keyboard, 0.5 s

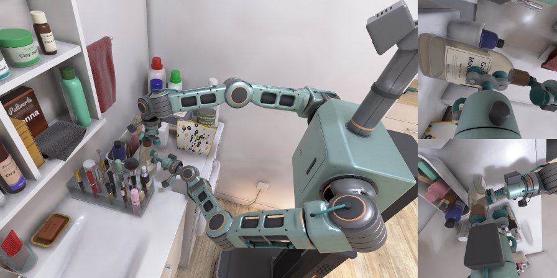R -152 682 716, 1 100 0, 89 -1 -45, 0. L -154 765 712, -90 1 43, -1 -100 0, 0. Camera 1736, 8 66 75, 99 -13 0

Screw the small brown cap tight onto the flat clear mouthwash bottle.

R> d3 s2 e5
